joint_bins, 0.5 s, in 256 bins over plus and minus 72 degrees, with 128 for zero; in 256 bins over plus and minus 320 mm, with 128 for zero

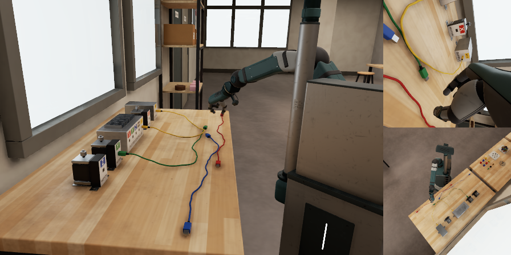R joints -85 35 77 19 -50, 140 717 87, 49 30 -82, -54 84 -1, 16, tips 15 25 125, 15 68 125, 7 44 74. Torso joints 476. Base. Camera -883 -291 439, 62 73 -29, 77 -64 1

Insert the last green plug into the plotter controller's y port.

121 143 113 127 129 42 128 128 128 128 128 128 128 128 128 128 128 128 128
